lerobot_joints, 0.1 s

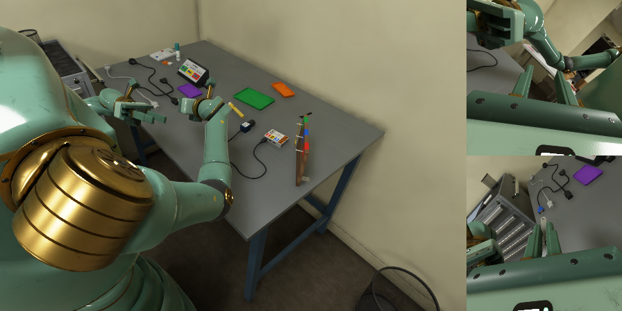R joints 43 -6 -46 72 -123 55 -41, 486 213 163, 11 94 -33, 88 -25 -40, 9. L joints -10 39 -4 117 -70 67 -78, 343 154 197, 22 -97 6, -86 -17 48, 38. Torso joints 354. Base. Camera 46 -457 660, 52 50 -69, 70 -71 1
{"right_j1.pos": 43.0, "right_j2.pos": -6.5, "right_j3.pos": -46.4, "right_j4.pos": 71.8, "right_j5.pos": -123.4, "right_j6.pos": 55.2, "right_j7.pos": -41.3, "right_grip.pos": 8, "left_j1.pos": -9.9, "left_j2.pos": 39.3, "left_j3.pos": -4.2, "left_j4.pos": 117.1, "left_j5.pos": -70.0, "left_j6.pos": 67.0, "left_j7.pos": -78.1, "left_grip.pos": 35, "t1.pos": 354.4, "forward.pos": 0.0, "left.pos": 0.0, "turn_left.pos": 0.0}

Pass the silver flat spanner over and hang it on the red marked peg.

{"right_j1.pos": 43.7, "right_j2.pos": -6.9, "right_j3.pos": -43.5, "right_j4.pos": 69.4, "right_j5.pos": -113.5, "right_j6.pos": 60.2, "right_j7.pos": -47.0, "right_grip.pos": 6, "left_j1.pos": -12.0, "left_j2.pos": 36.8, "left_j3.pos": -1.4, "left_j4.pos": 114.7, "left_j5.pos": -66.9, "left_j6.pos": 65.8, "left_j7.pos": -76.8, "left_grip.pos": 35, "t1.pos": 354.5, "forward.pos": 0.0, "left.pos": -0.1, "turn_left.pos": 0.0}
